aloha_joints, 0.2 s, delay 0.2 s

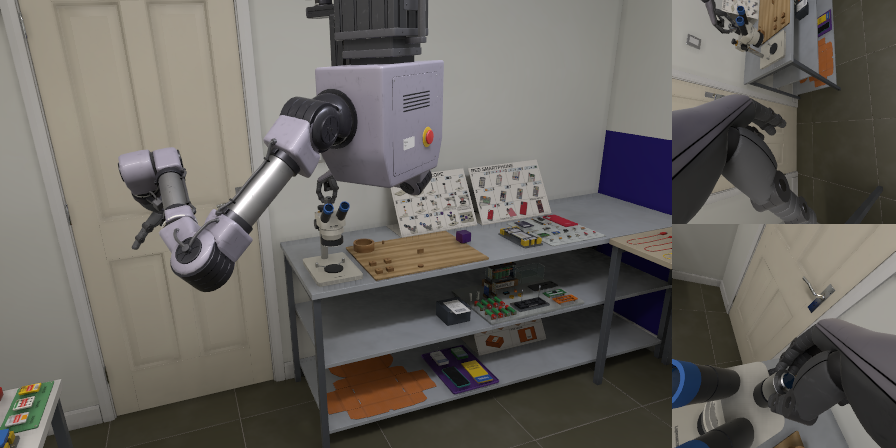R joints 15 34 91 39 -69 -7, 547 -464 1092, -1 0 -100, 99 14 -1, 25, tips 14 27 124, 22 66 125, 5 68 124, -11 40 61, -27 38 56. L joints 8 49 127 68 -90 -59, 450 359 1212, 34 25 -91, -12 97 23, 96, tips 15 12 123, 26 -106 124, 5 -106 125, -16 -106 122, -40 -102 103. Torso joints 762. Base. Camera -615 1000 1639, 58 -75 -33, -80 -60 -5
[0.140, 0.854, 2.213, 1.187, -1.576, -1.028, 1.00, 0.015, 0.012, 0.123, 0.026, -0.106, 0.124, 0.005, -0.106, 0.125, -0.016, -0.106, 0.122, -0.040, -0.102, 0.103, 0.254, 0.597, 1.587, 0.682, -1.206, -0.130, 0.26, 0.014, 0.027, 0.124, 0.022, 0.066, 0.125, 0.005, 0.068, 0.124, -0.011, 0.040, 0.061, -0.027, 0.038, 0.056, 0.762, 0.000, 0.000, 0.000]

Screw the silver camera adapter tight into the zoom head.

[0.140, 0.851, 2.214, 1.184, -1.577, -1.028, 1.00, 0.015, 0.012, 0.123, 0.025, -0.106, 0.124, 0.005, -0.106, 0.125, -0.017, -0.106, 0.122, -0.040, -0.103, 0.103, 0.299, 0.342, 1.557, -0.082, -1.361, 0.705, 0.12, 0.017, 0.046, 0.119, 0.021, 0.057, 0.123, 0.005, 0.058, 0.122, -0.011, 0.041, 0.057, -0.027, 0.039, 0.053, 0.762, 0.000, 0.000, 0.000]
